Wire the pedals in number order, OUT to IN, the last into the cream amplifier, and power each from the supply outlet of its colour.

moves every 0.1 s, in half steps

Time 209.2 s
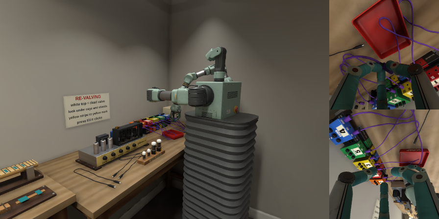C510 R532550652458591495511500401033t500476647i521512646m479512647e624474645 L520586617484597516428500431006t500512645i507491643m496491643e482526555

L446496471500486500500 B495498476
L446496471500486500500 B495498475
L446496471500486500500 B495498475
L446498471501488502500 B494498476
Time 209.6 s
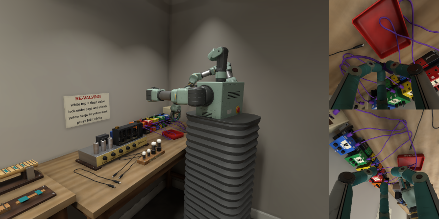C510 R544550655458591498504500400033t500476647i521512646m479512647e635474641 L520586617485597516428500431006t500512645i507491643m496491643e480526556

L446498471501488502500 B494499477
L448498471500488500500 B495499477
L451496472500488500500 B496499478
L451498474500488500500 B496498479
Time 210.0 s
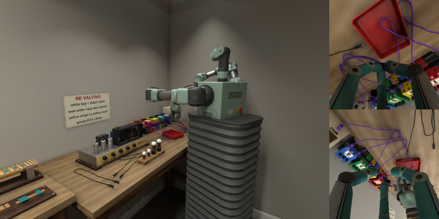C510 R556549657458591501497500400033t500476647i521512646m479512647e645474637 L519586616484597517428500431006t500512645i507491643m496491643e479526557

L455498476500490500500 B496498480
L458498477500490500500 B496499481
L462496479500492500500 B496499483
L463496478500492500500 B496499485
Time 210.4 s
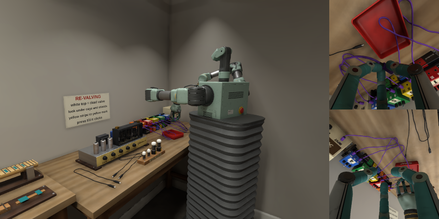C510 R565550658458591503491500400033t500476647i521512646m479512647e653474633 L519586617484597516428500431006t500512645i507491643m496491643e478526558

L466496481500492500500 B497499486
L472498483500492500500 B498499488
L475498486 B498499490
L480498490500496500500 B498499492
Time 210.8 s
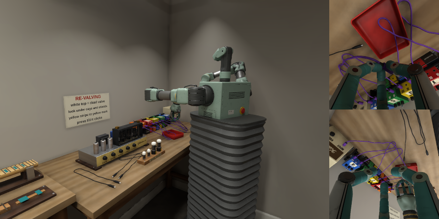C510 R571550658458591505488500401033t500476647i521512646m479512647e658474630 L519586616484597516428500430006t500512645i507491643m496491643e478526558

L483498490 B499500493
L488496491500498500500 B499500495
L492498493500498500500
hold
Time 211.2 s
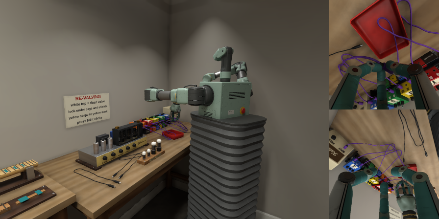C510 R574550658458591506486500401033t500476647i521512646m479512647e660474629 L519586616484597516428500430006t500512645i507491643m496491643e477526558

L496498495 B500500498
L492498493500498500500 B500500496
L488498491 B500499494
L485496486500496500500 B500499492
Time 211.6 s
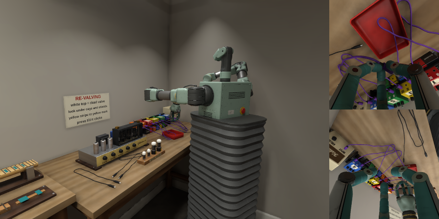C510 R575550658458591506485500401033t500476647i521512646m479512647e662474628 L519586616484597516428500430006t500512645i507491643m496491643e477526558

L482496483500496500500 B500499490
L478496481500494500500 B500500488
L474498479500492500500 B499500487
L470498477500492500500 B499499485
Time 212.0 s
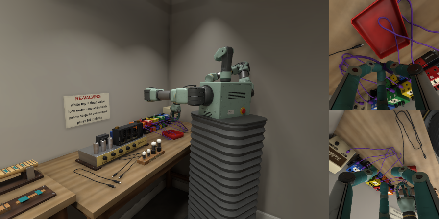C510 R580550659459591507482500402033t500476647i521512646m479512647e666474626 L519586617484597516428500431006t500512645i507491643m496491643e476526560

L467498472500492500500 B499499483
L466498471500492500500 B500499482
L463498470500490500500 B500499480
L460498467500488500500 B500498479
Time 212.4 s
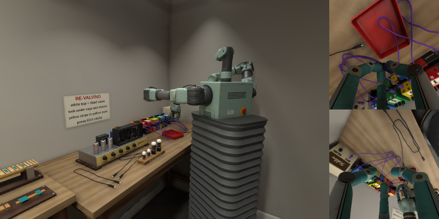C510 R588549660459591510477500403033t500476647i521512646m479512647e672474622 L519586617484597516428500431006t500512645i507491643m496491643e475526562

L458498467500488500500 B499499478
L456496465500488500500 B499499478
L454496462500488500500 B499499477
L453498460500488500500 B499498476
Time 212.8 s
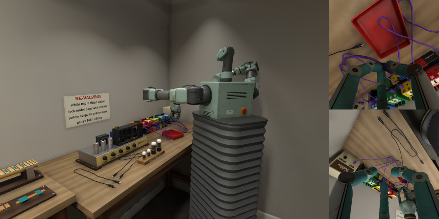C510 R598550660460591512470500404033t500476647i521512646m479512647e679474617 L519585617484597516428500431006t500512645i507491643m496491643e473526564

L452498463500488500500 B499498475
L452498463500486500500 B499498475
L452498463500486500500 B499499476
L451498462500486500500 B499499476
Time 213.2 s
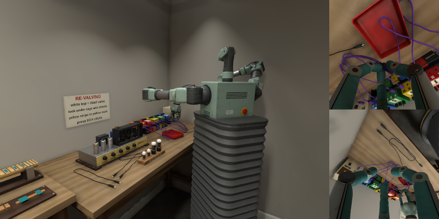C510 R610550659461591515464500407033t500476647i521512646m479512647e687474610 L520586617484597516428500431006t500512645i507491643m496491643e472526566

L451498462500488500500 B500499476
L453498460500488500500 B500499476
L455498464500488500500 B499499477
L456498465500488500500 B499498478
